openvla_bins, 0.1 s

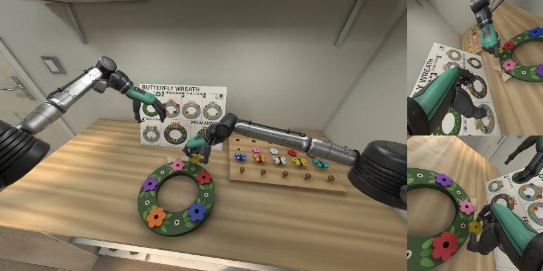R -30 100 548, 0 78 62, -88 -29 37, 17, tips 17 24 107, 17 68 108, 7 45 63, -10 43 56, -22 42 51. L -221 -67 569, 1 77 63, -100 6 -7, 78, tips 15 0 124, 21 -93 125, 4 -93 125, -12 -93 122, -27 -91 108. Base. Head 3 32. Camera 482, -1 -78 -63

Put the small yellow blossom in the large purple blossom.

111 134 121 128 127 126 5 128 128 128 128 128 128 128 128 128 128 128 128 128 128 128 128 128 128 128 128 128 207 128 128 128 128 128 128 128 128 128 128 128 128 128 128 128 128 128 128 128 128
